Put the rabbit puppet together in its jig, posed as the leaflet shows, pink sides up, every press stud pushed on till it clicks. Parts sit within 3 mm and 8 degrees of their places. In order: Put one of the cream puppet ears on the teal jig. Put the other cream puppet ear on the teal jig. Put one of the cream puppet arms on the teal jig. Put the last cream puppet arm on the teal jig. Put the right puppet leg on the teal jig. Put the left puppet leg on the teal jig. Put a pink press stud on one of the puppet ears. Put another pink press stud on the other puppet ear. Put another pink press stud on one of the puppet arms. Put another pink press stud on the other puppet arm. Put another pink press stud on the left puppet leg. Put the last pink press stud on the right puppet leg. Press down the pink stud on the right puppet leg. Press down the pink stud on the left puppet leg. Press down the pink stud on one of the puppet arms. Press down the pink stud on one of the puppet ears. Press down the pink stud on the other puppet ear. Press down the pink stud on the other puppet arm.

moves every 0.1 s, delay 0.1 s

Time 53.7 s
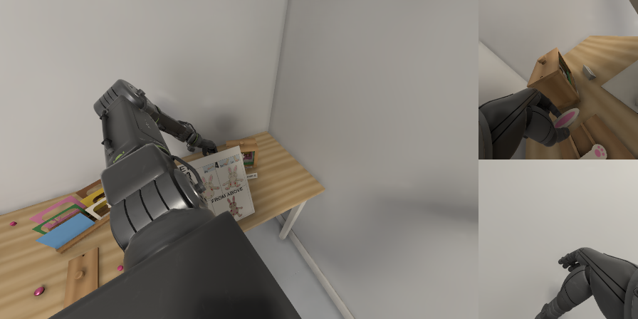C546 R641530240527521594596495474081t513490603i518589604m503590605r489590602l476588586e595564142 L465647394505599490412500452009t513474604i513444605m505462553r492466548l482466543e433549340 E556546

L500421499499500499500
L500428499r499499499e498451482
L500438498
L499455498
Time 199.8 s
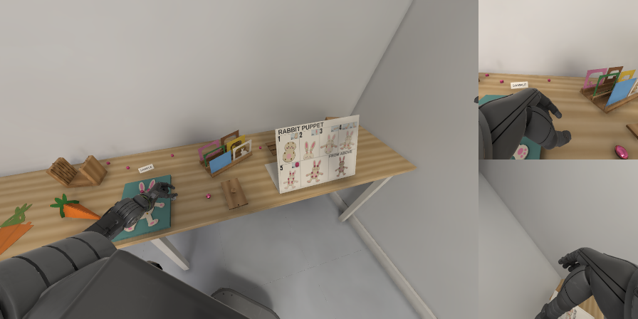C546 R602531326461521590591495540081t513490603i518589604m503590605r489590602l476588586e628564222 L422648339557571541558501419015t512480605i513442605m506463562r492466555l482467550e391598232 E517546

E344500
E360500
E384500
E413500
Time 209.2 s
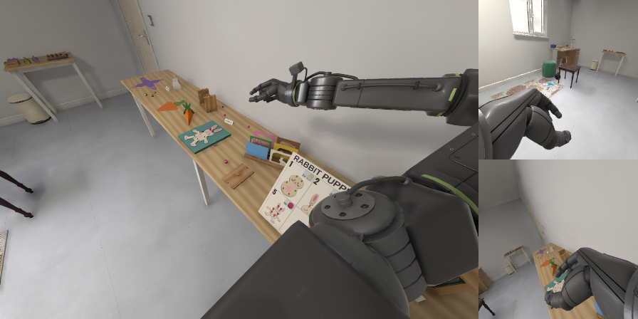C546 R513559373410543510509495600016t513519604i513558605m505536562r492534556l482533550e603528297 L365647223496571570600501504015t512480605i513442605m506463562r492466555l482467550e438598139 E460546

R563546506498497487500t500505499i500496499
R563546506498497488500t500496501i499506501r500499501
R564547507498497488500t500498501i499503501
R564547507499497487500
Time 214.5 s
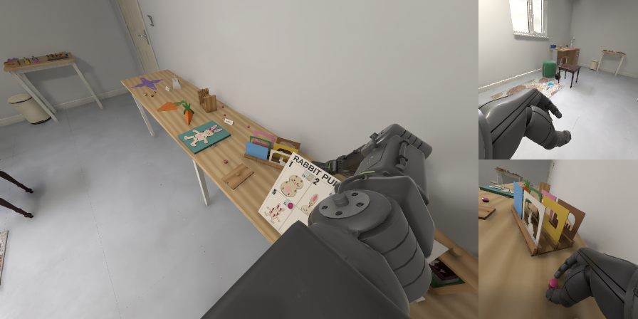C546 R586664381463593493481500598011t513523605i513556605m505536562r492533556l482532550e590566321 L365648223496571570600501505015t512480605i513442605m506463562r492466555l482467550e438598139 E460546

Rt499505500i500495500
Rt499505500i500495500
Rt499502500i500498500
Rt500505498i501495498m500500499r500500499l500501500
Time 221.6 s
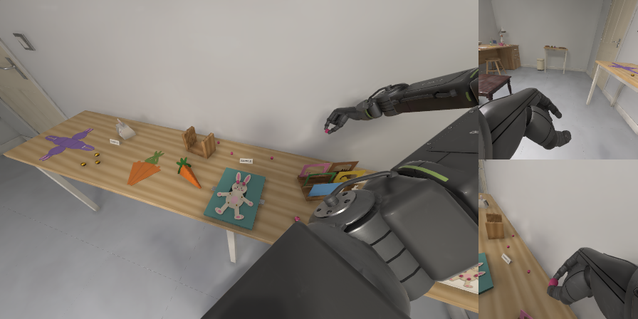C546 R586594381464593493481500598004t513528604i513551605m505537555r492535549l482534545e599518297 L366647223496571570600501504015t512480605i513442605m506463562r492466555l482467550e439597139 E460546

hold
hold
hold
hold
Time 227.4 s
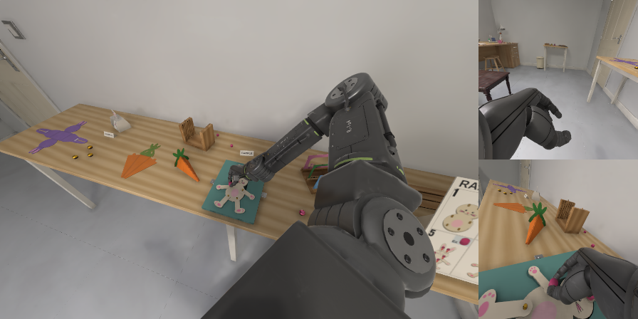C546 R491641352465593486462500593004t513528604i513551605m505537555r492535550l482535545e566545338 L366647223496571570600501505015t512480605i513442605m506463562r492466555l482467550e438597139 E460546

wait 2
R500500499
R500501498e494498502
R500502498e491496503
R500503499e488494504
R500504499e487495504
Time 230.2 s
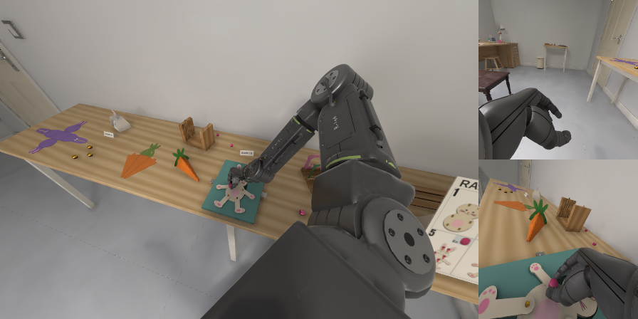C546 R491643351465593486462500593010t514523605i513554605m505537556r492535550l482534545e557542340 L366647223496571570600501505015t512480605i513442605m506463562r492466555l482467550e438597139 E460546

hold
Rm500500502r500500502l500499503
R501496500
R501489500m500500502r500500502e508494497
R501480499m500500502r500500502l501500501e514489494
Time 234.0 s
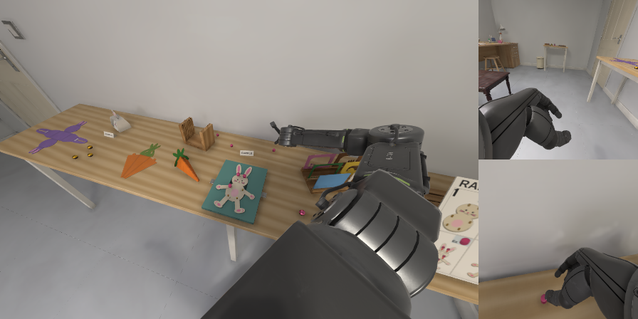C546 R549631408467583545580500560015t513520605i513558605m506536562r492534555l482532550e590565322 L366647223496571570600501505015t512480605i513442605m506463562r492466555l482467550e438597139 E460546

R500535498500501500500
R500526498
R500516498
R500509498
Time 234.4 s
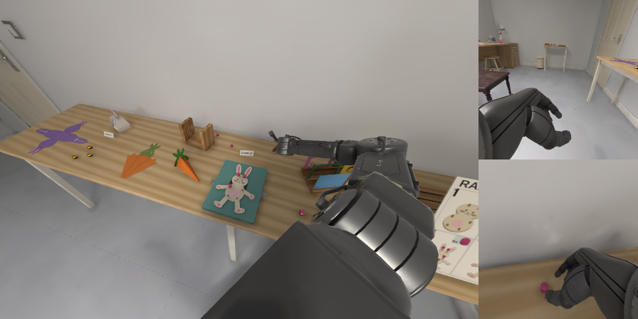C546 R549643407467583545581500559015t513520605i513559605m506536562r492534555l482532550e588574321 L366647223496571570600501505015t512480605i513442605m506463562r492466555l482467550e438597139 E460546

hold
hold
hold
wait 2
R497504504501500501500
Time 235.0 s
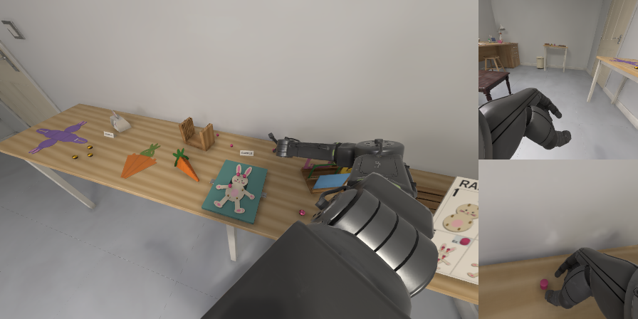C546 R549645407467583545581500559015t513520605i513559605m506536562r492534555l482532550e587576321 L366647223496571570600501505015t512480605i513442605m506463562r492466555l482467550e438597139 E460546

R494508508
R493510511
R493509510500499500500
R495506506
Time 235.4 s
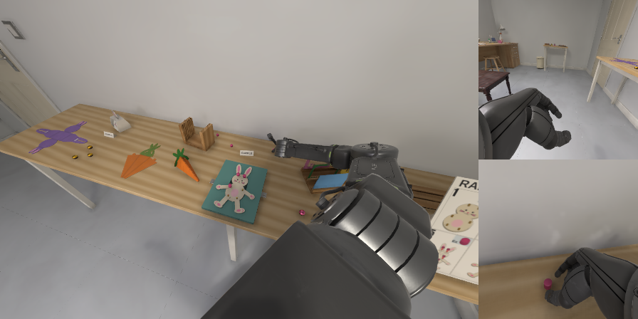C546 R548647409467583545581500559015t513520605i513559605m506536562r492534555l482532550e585579322 L366647223496571570600501505015t512480605i513442605m506463562r492466555l482467550e438597139 E460546

hold
R499501500
Rt499503500i499498500
Rt499505500i499496500
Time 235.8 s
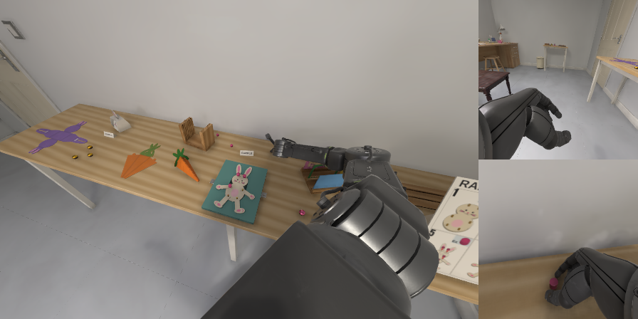C546 R547649411466583545580500560014t513520605i513559605m506536562r492534555l482532550e583582322 L366647223496571570600501505015t512480605i513442605m506463562r492466555l482467550e438597139 E460546

Ri500495500
Rt499505500i500495500
Rt499505500i500494500
Rt499506500i500495500
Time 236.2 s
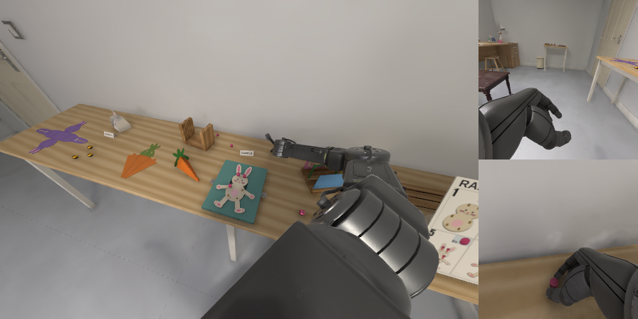C546 R546649411466583545580500560008t513524605i513554605m506536562r492534555l482532550e583582322 L366647223496571570600501505015t512480605i513442605m506463562r492466555l482467550e438597139 E460546

Rt499506500i501494500
Rt499504499i500497499
Rt499508497i501493497m500500499r500500499
Rt500513495i502489495m500500497r500500497l500500498
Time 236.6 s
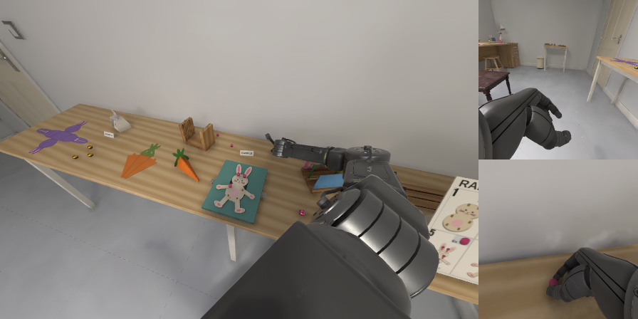C546 R546649411466583545580500560004t514527606i513551606m506536562r492534555l482532550e583582322 L366647223496571570600501505015t512480605i513442605m506463562r492466555l482467550e438597139 E460546

Rt500514495i502488496
R501500500m500500497l501500498
Rm500500497r500500498l501501498
Rr500500498
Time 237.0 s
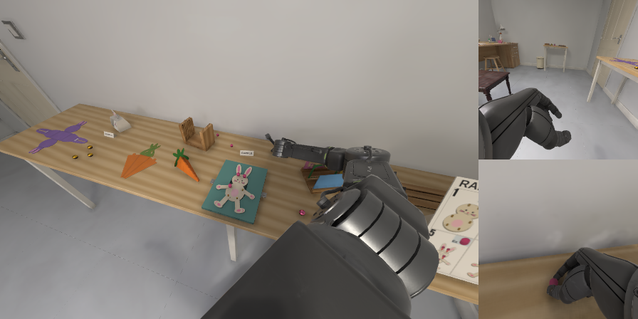C546 R546649411466583545580500560003t514528605i513550605m506536559r492534553l482532548e583582322 L366647223496571570600501505015t512480605i513442605m506463562r492466555l482467550e438597139 E460546

Rm500500497r500500498l500500498
hold
Rm500500497r500500498l500500498
Rt500511497i502490497r500500498
Rt500507498i501493498m500501498r500501498
R500493499500499500500t500506498i501494498m500501500l500501500
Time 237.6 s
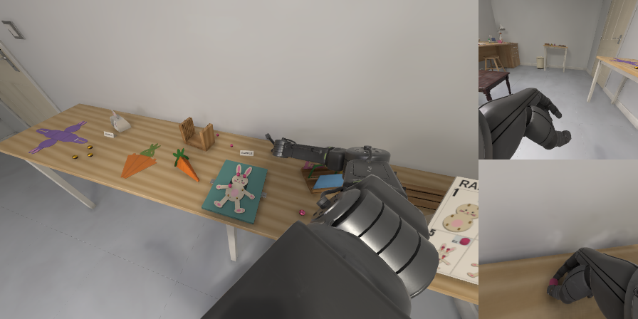C546 R547649411466583545580500560003t514528605i513551605m506537554r492534549l482533544e583582322 L366647223496571570600501505015t512480605i513442605m506463562r492466555l482467550e438597139 E460546

R500482498500496500500m500500501r499502500
R495470490501489500500m500500502
R485464475501479500500r500500501
R473467458500471500500
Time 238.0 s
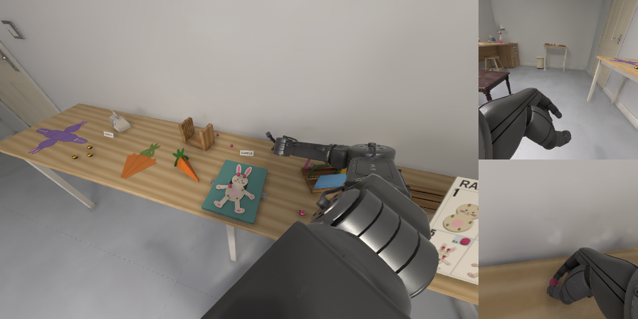C546 R546645410465583544578500563004t513527605i513551605m506537555r491535549l482534544e585578322 L366647223496571570600501505015t512480605i513442605m506463562r492466555l482467550e438597139 E460546

R464478444499467500500t500508498i501492498
R458489436499467500500t500509497i501491497m500500499r500501499
R456496432499467500500t500511497i501490497m500500498l500501499
R455499431499468501500t501512496i502489496r500501498
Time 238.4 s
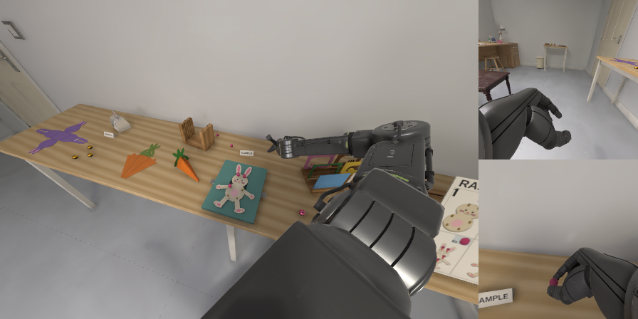C546 R536636395453583531554499584004t513528604i513551605m506537555r492535549l482534544e592560321 L366647223496571570600501505015t512480605i513442605m506463562r492466555l482467550e438597139 E460546

R455500430499468501500t501513496i502488496
R454500430499468501500l500500499
R454500430499468500500m500501499
R455501433499468500500
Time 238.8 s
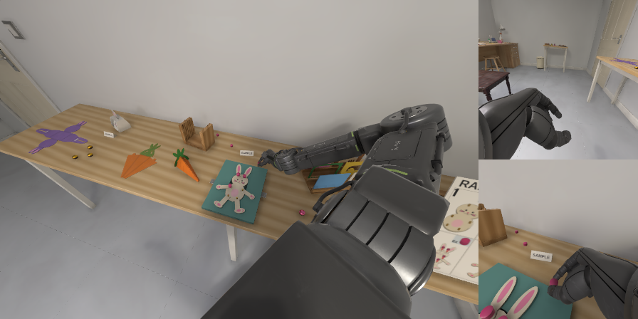C546 R523636376446583515526499597003t513528604i513551605m506537554r492536547l482535543e593553321 L366647223496571570600501505015t512480605i513442605m506463562r492466555l482467550e438597139 E460546

R457502437499468501500
R464506448499473501500
R475511464500481501500
R486512480
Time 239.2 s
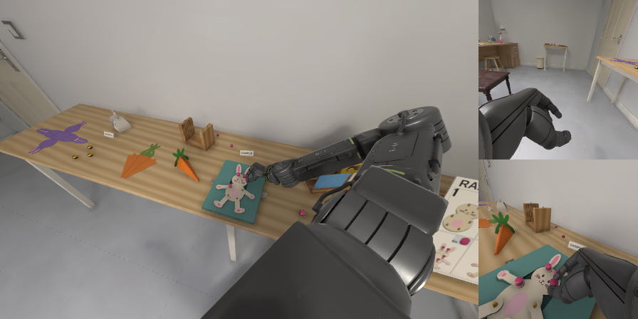C546 R508637352445583494488500599004t513528604i513551605m506538553r492536547l482535543e593555320 L366647223496571570600501505015t512480605i513442605m506463562r492466555l482467550e438597139 E460546

R494509491500495501500t502510497i502489496
R498505496t501506498i501493498
Rt501505499i501494499m500499501r500500501l500500501
Rm500499502
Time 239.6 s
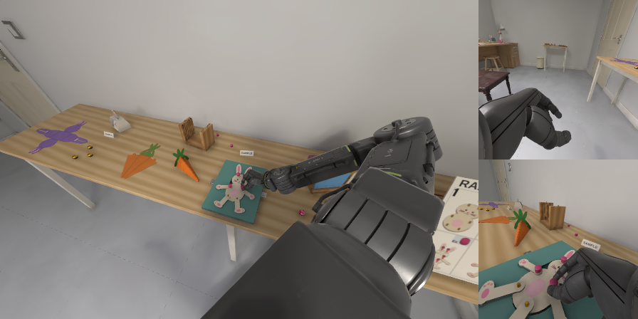C546 R504640347445583489479499598004t514528604i513551605m506538553r492536547l482535543e593560320 L366647223496571570600501505015t512480605i513442605m506463562r492466555l482467550e438597139 E460546

R500500499i501494498r500499502l501499502
Rm499500502
hold
hold
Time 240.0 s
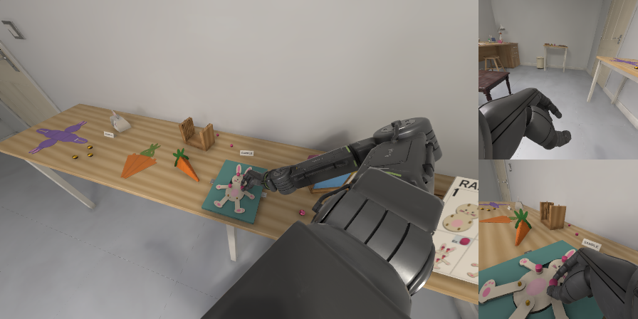C546 R504641347445583488479500598004t514527605i513551606m506537554r492535549l482534544e593561320 L366647223496571570600501505015t512480605i513442605m506463562r492466555l482467550e438597139 E460546

hold
R501500500
R502501501
R502503501
R501504500
R500505500
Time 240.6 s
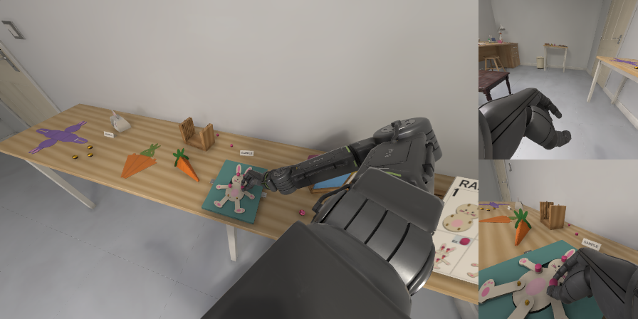C546 R504641347445583488479500598004t514527605i513551605m505537555r492535549l482534545e593561320 L366647223496571570600501505015t512480605i513442605m506463562r492466555l482467550e438597139 E460546

R500505499
R500505499
R501504499
R501503500
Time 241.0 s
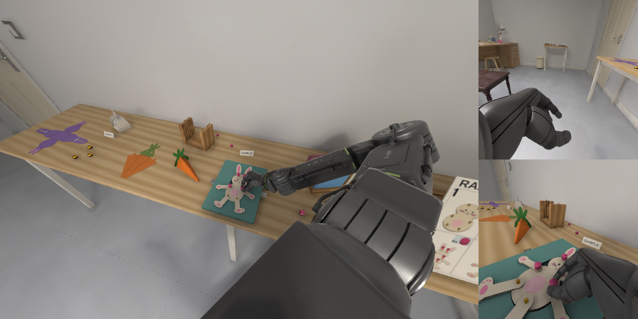C546 R504643347445583488479500598004t514527605i513551605m505537555r492535549l482534545e593562320 L366647223496571570600501505015t512480605i513442605m506463562r492466555l482467550e438597139 E460546

hold
hold
hold
hold
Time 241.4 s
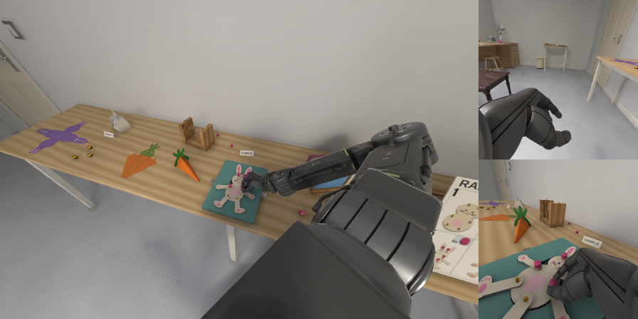C546 R505644347445583488479500598004t514527605i513551605m505537555r492535549l482534545e593563320 L366647223496571570600501505015t512480605i513442605m506463562r492466555l482467550e438597139 E460546

Rt500503499i500497499
Rt499500500i500500501
Rt500499500i500501500
Rt500498500i500501500
Rt501498500i500502499
Rt501497500i500503500
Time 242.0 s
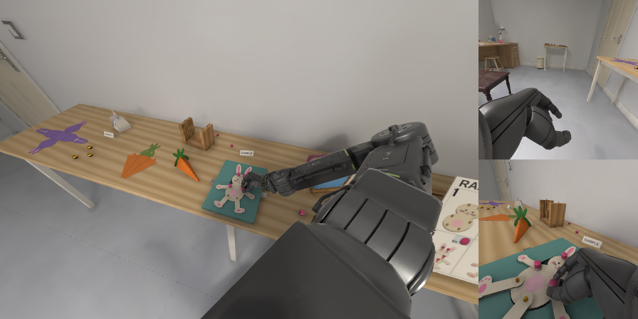C546 R505644347445583488479500598007t513525605i513552606m505537555r492535549l482534545e593563320 L366647223496571570600501505015t512480605i513442605m506463562r492466555l482467550e438597139 E460546

Rt500495500i500506500m500500502r500500502l500500501
Rt499496500m500501503l500499502
Rm500501503l500498503
Ri499501500m500500502r500500502
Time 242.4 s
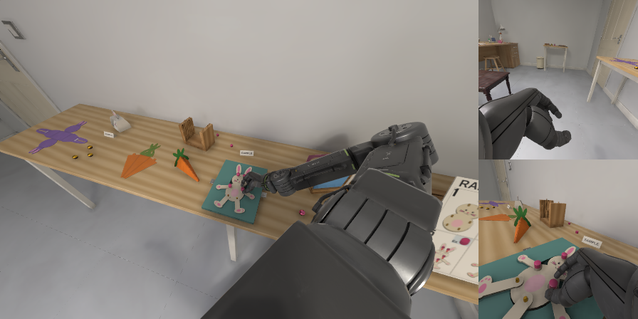C546 R505644347445583488479500598014t514521605i513557605m505538557r492535551l482534546e593563320 L366647223496571570600501505015t512480605i513442605m506463562r492466555l482467550e438597139 E460546

Rm500500502l500500501
Rl500500501
R500494501m500500502r499500502
R499484504500501500500l500500501
R498478517500503500500
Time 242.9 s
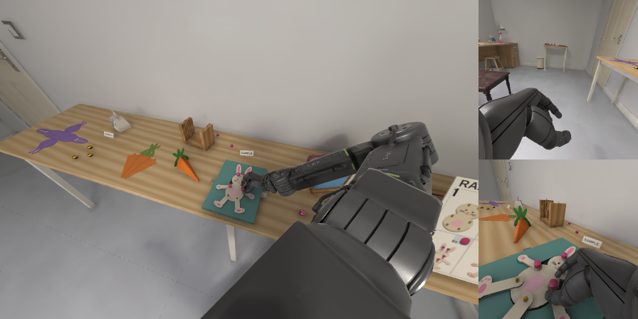C546 R505644347445583488479500598015t513520605i512558606m505538560r492535553l482532548e593563320 L366647223496571570600501505015t512480605i513442605m506463562r492466555l482467550e438597139 E460546

R495478537500506500500r500500501l500501501
R493484556500508500500m500499501
R491491568500509501500r500499501
R491495574500510501500
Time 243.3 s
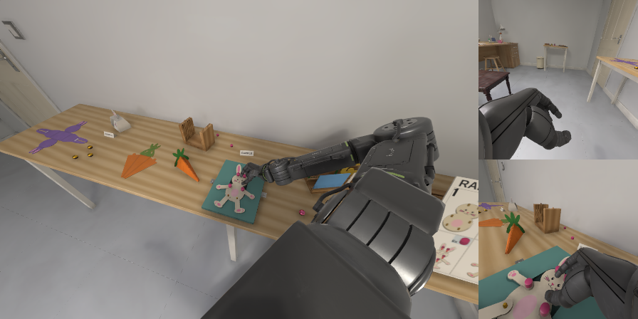C546 R503637357445583491484500599015t513520605i512558606m505537561r491535555l482533550e592561321 L366647223496571570600501505015t512480605i513442605m506463562r492466555l482467550e438597139 E460546

R490498576500510501500m500500501e477538511
R490499577500510501500e470536515
R489499577500509501500e464532518
R489500578501510501500e458531519
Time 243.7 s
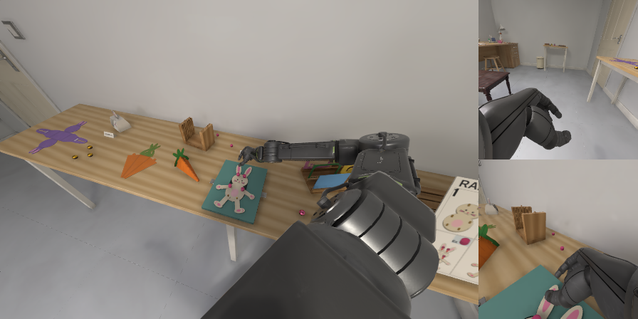C546 R501636378443582496493500600015t513520605i512558606m505537562r491534555l482533550e586573323 L366647223496571570600501505015t512480605i513442605m506463562r492466555l482467550e438597139 E460546

R490501578501510501500e451527521
R490506574501510500500
R491513567501510500500
R493520551501509500500
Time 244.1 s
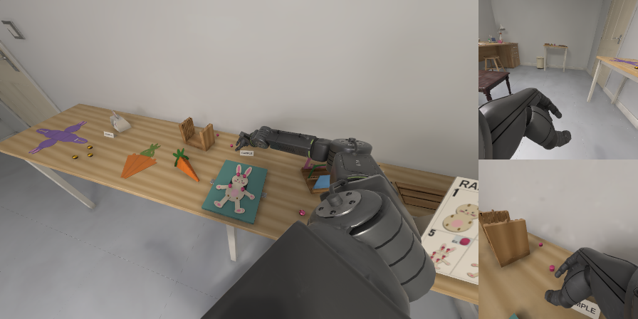C546 R497637406442581502505501600015t513520605i512558606m505537562r491534555l482533550e572582329 L366647223496571570600501505015t512480605i513442605m506463562r492466555l482467550e438597139 E460546

R496523531501507500500
R499520514
R501514504
R501508501
